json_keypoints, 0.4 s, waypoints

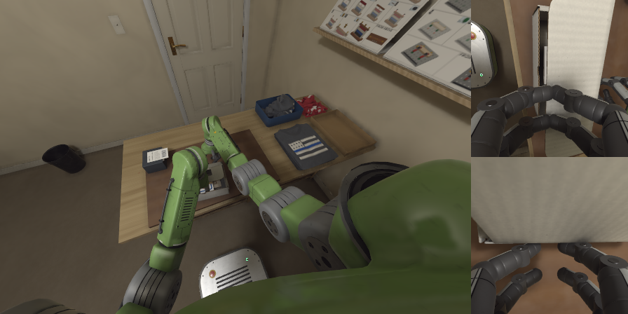R 629 -55 861, 0 17 -99, -1 99 17, 18, tips 19 -16 147, 18 17 147, -18 17 147, -18 -17 146. L 434 9 996, 27 -1 -96, 96 -6 27, 0, tips 18 7 140, 18 -3 138, -18 -4 139, -18 6 140. Base. Camera 103 -24 1588, 56 -19 -81, -33 -94 0
{"right": {"points": [629.8, -75.5, 978.8, 629.4, -73.3, 857.4, 629.2, -36.3, 863.9], "thumb": [18.5, -16.5, 146.6], "index": [18.4, 17.2, 146.8], "middle": [-18.4, 16.6, 146.6], "ring": [-18.4, -16.9, 146.4]}, "left": {"points": [401.3, 10.7, 1111.4, 443.4, 8.4, 998.6, 424.2, 9.6, 993.2], "thumb": [18.3, 7.0, 140.4], "index": [18.4, -2.6, 138.0], "middle": [-18.4, -4.1, 139.0], "ring": [-18.4, 5.6, 139.7]}, "base": [0.0, 0.0, 0.000]}

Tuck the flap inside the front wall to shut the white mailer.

{"right": {"points": [630.1, -75.9, 978.5, 629.8, -74.0, 857.0, 629.2, -36.6, 863.5], "thumb": [18.2, -17.3, 146.5], "index": [18.4, 17.5, 147.4], "middle": [-18.4, 16.3, 146.2], "ring": [-18.4, -16.2, 146.3]}, "left": {"points": [399.4, 8.4, 1111.2, 456.1, 4.4, 1003.3, 413.9, 7.4, 990.1], "thumb": [18.3, 20.0, 146.4], "index": [18.4, -19.6, 147.0], "middle": [-18.4, -20.1, 147.0], "ring": [-18.4, 20.7, 146.8]}, "base": [0.1, 0.2, 0.000]}
